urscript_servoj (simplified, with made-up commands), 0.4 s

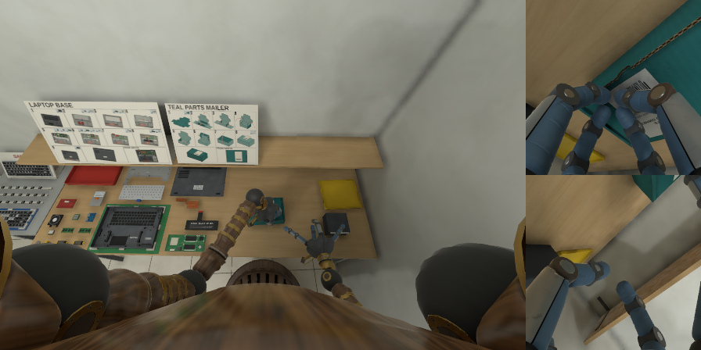R joints -31 -43 6 96 -112 -20 128, 380 -259 159, 90 4 -44, 44 2 90, 19, tips 0 -19 179, 143 0 160, 0 20 179, -146 0 158. L joints -20 -3 -9 83 15 -71 -62, 452 -52 91, 2 -30 -95, -5 95 -31, 14, tips 0 16 177, 18 0 179, 0 -18 179, -18 0 179. Torso joints 722. Base. Head 0 60. Camera 97 -2 1169, 50 0 -87, 0 -100 0
right: servoj([-0.5330, -0.7552, 0.1075, 1.6755, -1.9500, -0.3536, 2.2302])
right: rq_move(230)
right: set_thumb([0.000, -0.019, 0.179])
right: set_index([0.143, 0.000, 0.160])
right: set_middle([0.000, 0.020, 0.179])
right: set_ring([-0.146, 0.000, 0.158])
left: servoj([-0.3446, -0.0496, -0.1578, 1.4516, 0.2672, -1.2413, -1.0858])
left: rq_move(237)
left: set_thumb([0.000, 0.016, 0.177])
left: set_index([0.018, 0.000, 0.179])
left: set_middle([0.000, -0.018, 0.179])
left: set_ring([-0.018, 0.000, 0.179])
set_torso([0.722])
set_base([0.000, 0.000, 0.0000])
set_head([0.0011, 1.0500])

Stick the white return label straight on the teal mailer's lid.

right: servoj([-0.5322, -0.7556, 0.1074, 1.6763, -1.9496, -0.3529, 2.2295])
right: rq_move(229)
right: set_index([0.147, 0.000, 0.156])
left: servoj([-0.3160, 0.0782, -0.1325, 1.3483, 0.2945, -1.2807, -1.1369])
left: rq_move(231)
left: set_thumb([0.000, 0.019, 0.179])
left: set_index([0.019, 0.000, 0.179])
set_base([0.000, 0.000, 0.0002])
set_head([-0.0010, 1.0492])
